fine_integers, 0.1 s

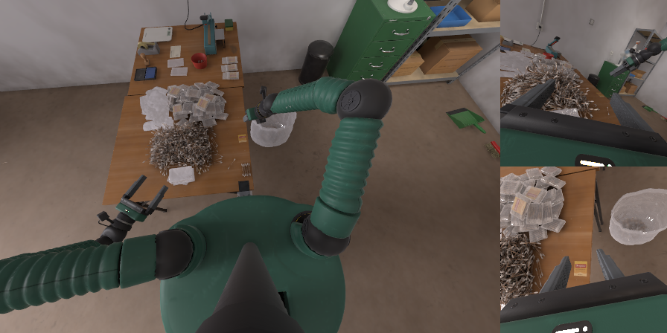R 619 -73 158, 45 25 -85, 26 -96 -15, 53. L 318 371 187, 85 -53 -7, -52 -85 13, 110. Base. Camera 88 -5 858, 36 -4 -93, -12 -99 0
61883,-7261,15819,-28229,-3136,-7347,5271,31827,37132,18662,19677,-4241,17631,11000,0,0,0

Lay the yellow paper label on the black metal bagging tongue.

62443,-5729,12607,-29350,-2449,-5410,5271,31830,37149,18647,19664,-4254,17646,11000,-9,5,0
